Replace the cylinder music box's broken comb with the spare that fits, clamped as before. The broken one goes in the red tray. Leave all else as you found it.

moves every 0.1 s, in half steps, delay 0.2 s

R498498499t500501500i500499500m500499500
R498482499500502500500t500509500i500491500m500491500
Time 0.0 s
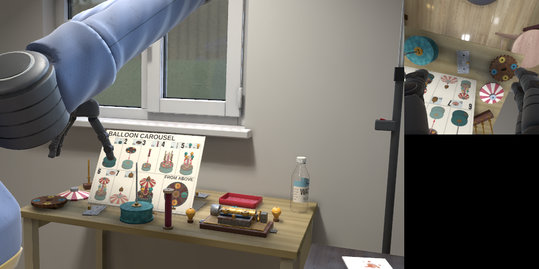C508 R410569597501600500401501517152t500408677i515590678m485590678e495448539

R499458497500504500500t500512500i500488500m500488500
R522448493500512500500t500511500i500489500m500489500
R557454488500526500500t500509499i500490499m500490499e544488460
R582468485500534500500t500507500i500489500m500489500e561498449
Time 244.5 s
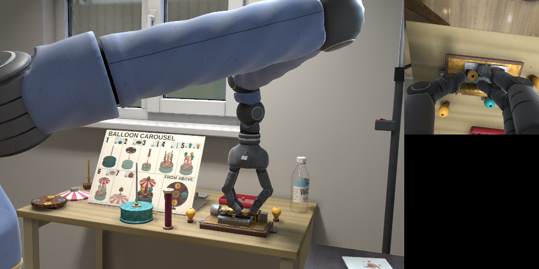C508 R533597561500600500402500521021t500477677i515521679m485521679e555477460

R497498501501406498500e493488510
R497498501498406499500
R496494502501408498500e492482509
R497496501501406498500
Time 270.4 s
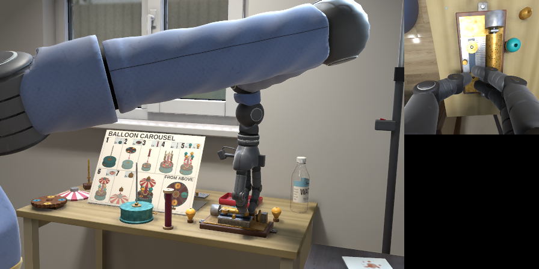C508 R532598561498600501547500588000t500489674i515508676m485515678e557484458

R502504497t500501500i500503501m500496499
hold
hold
R502502497t500500501i500504502m500497499
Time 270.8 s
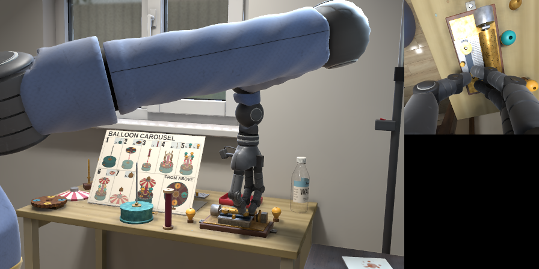C508 R531598561498600501560501580000t500489674i515507675m485515678e557486458

R502500497t500497502i500507502m500499500
Rt500492502i500511502m500503500
R502498497t500489502i500514502m500505500
R502482497t500490502i500515503m500505500e498486496
R504460498i500516504m500505500e492464497
R500438500i500507502m500503500e488450497
R496426499i500501500m500501500e487452494
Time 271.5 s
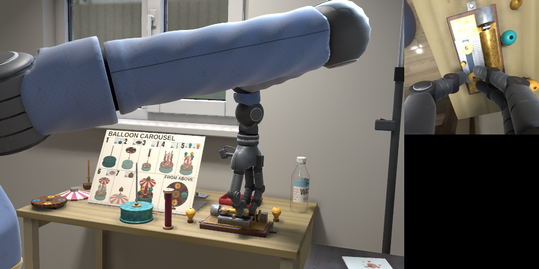C508 R532597560499600500560501580016t500479676i515516677m485519678e557484458

R496426499i500498500e487454494
R498432499e483446496
R498442499m500499500e485456497
R498454499e489474498
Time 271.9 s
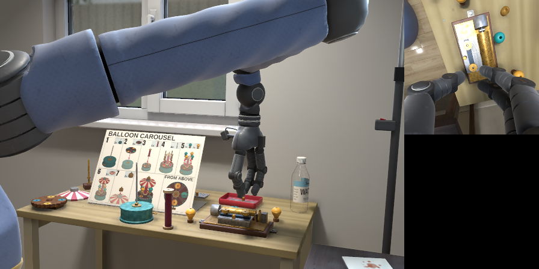C508 R532585560499600501560500580023t500477677i515523678m485522678e554473456

R498474499
hold
hold
hold
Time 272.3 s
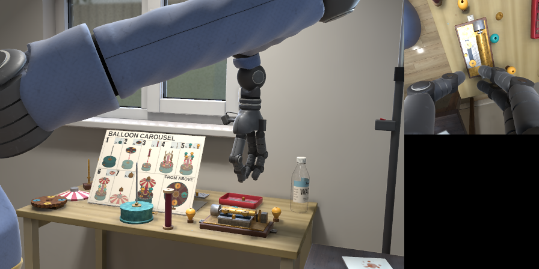C508 R532573560499600501560500580022t500477677i515521678m485521678e552465455

hold
hold
hold
hold
